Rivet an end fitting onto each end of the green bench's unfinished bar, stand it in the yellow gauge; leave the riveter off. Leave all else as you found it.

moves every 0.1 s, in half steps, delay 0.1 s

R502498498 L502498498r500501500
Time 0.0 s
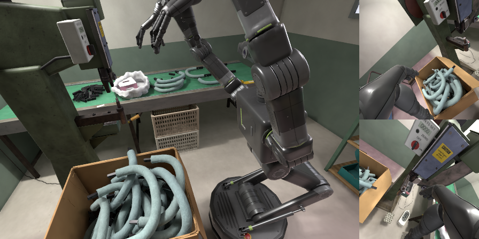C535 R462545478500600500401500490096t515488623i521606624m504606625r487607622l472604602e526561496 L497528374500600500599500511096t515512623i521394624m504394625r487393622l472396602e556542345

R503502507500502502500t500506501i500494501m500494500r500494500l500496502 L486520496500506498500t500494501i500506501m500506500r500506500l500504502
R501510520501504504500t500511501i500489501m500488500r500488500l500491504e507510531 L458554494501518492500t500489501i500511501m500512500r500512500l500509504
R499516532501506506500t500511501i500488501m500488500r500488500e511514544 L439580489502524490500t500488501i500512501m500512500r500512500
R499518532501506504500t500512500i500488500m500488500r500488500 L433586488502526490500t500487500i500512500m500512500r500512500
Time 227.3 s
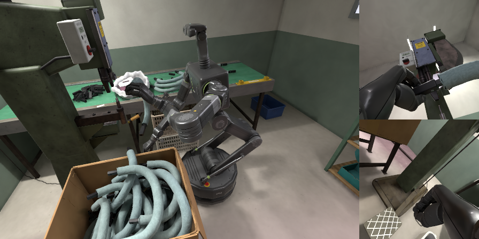C535 R414774511486599490421483441000t514540623i522548625m504550625r487551622l472553610e487683569 L427596458402503519506599513015t514469624i518440624m504439625r487436621l472442609e503604380

hold
hold
hold
Lt509456476i502520491
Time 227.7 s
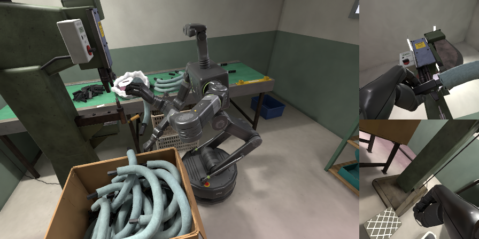C535 R414774511486598490421483441000t514540623i522548625m504550625r487551622l472553610e487683569 L427596458402503519505599513015t514469624i518440624m504439625r487436621l472442609e503603380

hold
hold
Li501519492r500507497
hold
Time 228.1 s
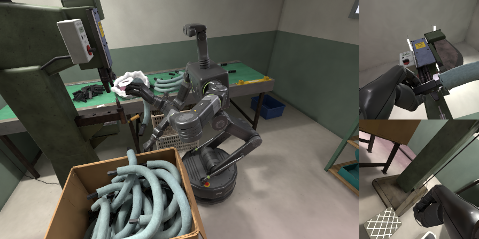C535 R414774511486598490421483441000t514540623i522548625m504550625r487551622l472553610e487683569 L427596458402503519505599513015t514469624i519441624m504438625r487436622l472442609e503603380

hold
Li500517493r501507498
R491484505500500502500
R461448514497502506500
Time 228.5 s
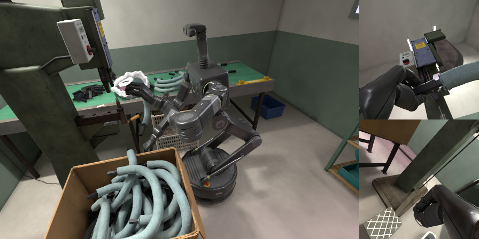C535 R414774511486598490421483441000t514540623i522548625m504550625r487551622l472553610e487683570 L427596458402503519505599513015t514469624i523441625m504438625r487436621l472442609e503603380

R436410524495504509500 Li497515494
R423390529493506509500
R427388529493506509500 L502498500504498501500
R429386528493506509500 Li499517493
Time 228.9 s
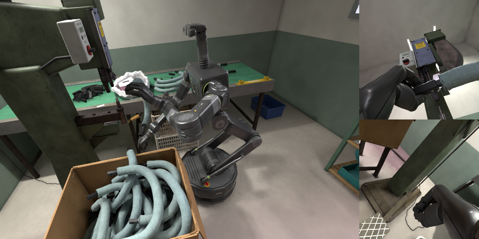C535 R399753516479597486420475445000t514540623i522548625m504550625r487551622l472553610e483679580 L427596458402503519505599513015t514469624i521440625m504438625r487436621l472442609e503604380

R434386524493504509500 L504498499506500501500
R440386523492504511500t500502499 L506500499506500501500
R448384522492506511500i501502500 L509502497508498501500
R459384518495506509500 L509502497510498500500
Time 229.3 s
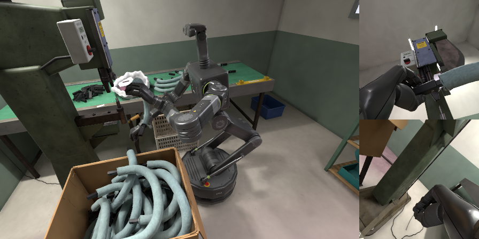C535 R386730521472594482421467449000t513540623i522548625m504550625r487551622l472553610e479674588 L428597458402502518505599516015t514469624i523441625m504438625r487436622l472442609e502605380

R461378516495504509500t501501499i501504501r500501500l500501500 L509502497512498500500
R467376515495502509500t500495500i501510502m500506500r500507501l499506500 L509504495512496500500
R474376514495500509500t500487501i501518502m500515501r500515501l500510500 L509506493514496502500
R476370512495500509500t500483501i501522502m500515500r500518500l500514500e472458534 L509508493516496502500
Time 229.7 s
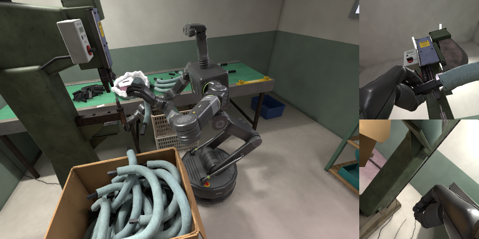C535 R379708524466592480422461452000t513537623i522552626m504553625r487555622l472556610e475668595 L429598457401501516504597523015t514469624i523441625m504438625r487436622l472442609e501608381

R478368513495500507500t501487501i500517500m500514500r500512499 L511510492518496503500
R478364513495500507500t501494500i499508498r500506499l501509500 L513510492520494501500t510456476i497516494r501509497
R480364513495500507500l500506500 L516512490522494501500
R480362511495500507500 L516512488524494502500
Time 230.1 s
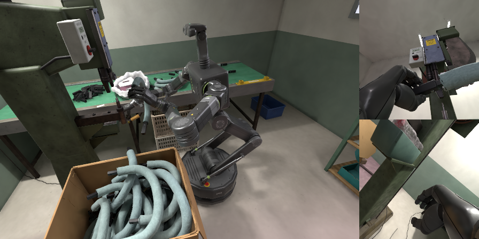C535 R373677527460589476424454454032t514523624i522571626m504569625r487570621l472571610e469659600 L431601454401497512502593536015t514469624i522441625m504438625r487436622l472442609e499612383

R482362509495500507500i499500500 L516514488526494502500i499517493
R484364510495500507500 L516514488526492502500
R489366508495500507500t501501501i499499500 L518516487528492502500e490550515
R491372507495500507500 L518516487528492502500e496562514
